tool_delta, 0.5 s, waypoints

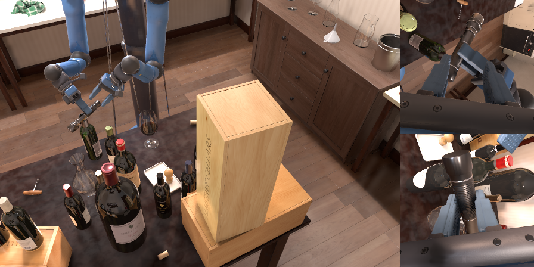R -491 1046 1123, 65 60 -47, 30 -76 -57, 27. L -431 972 1119, -70 70 -15, -70 -71 -5, 50. Base. Camera 2188, 1 73 69, 100 -1 0

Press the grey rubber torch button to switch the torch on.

R514488489504499458473 L506511524498486543500
